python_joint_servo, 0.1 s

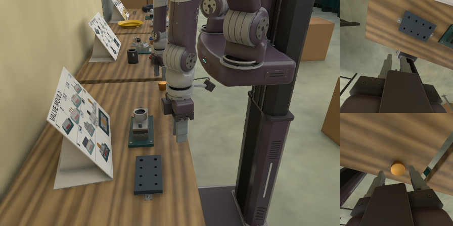R joints 42 33 57 85 5 6 -76, 291 -391 83, 0 1 -100, 49 -87 -1, 68. L joints 38 23 21 129 3 7 -31, 269 352 221, 0 -1 -100, 17 -99 1, 26. Torso joints 851. Base. Camera 337 967 658, -6 -86 -51, -100 8 -2
right.servo_j([0.727, 0.579, 0.988, 1.478, 0.082, 0.099, -1.318])
right.gripper.move(0.068)
left.servo_j([0.671, 0.403, 0.374, 2.243, 0.046, 0.124, -0.546])
left.gripper.move(0.026)
torso.move(0.851)
base.move(0.000, 0.000, 0.000)

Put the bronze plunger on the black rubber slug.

right.servo_j([0.752, 0.650, 0.983, 1.427, 0.011, 0.076, -1.272])
left.servo_j([0.671, 0.404, 0.374, 2.243, 0.042, 0.123, -0.543])
